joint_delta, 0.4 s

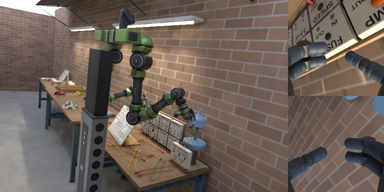R joints 58 -4 140 0 -105 -90, 361 -506 420, 75 1 -66, 47 69 55, 25, tips 0 -22 130, 12 20 131, -12 20 131. L joints -2 -23 132 -26 -47 -116, 480 215 329, 59 -21 -78, 65 70 31, 25, tips 0 22 130, 12 -20 130, -12 -20 130. Torso joints 822. Base. Camera -661 -1438 808, 54 82 -19, 84 -52 13

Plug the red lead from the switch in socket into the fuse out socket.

R500500500500500500501t500500500i500500500m500500500 L323533388449520540499t500501501i500499500m500500500 B500500500
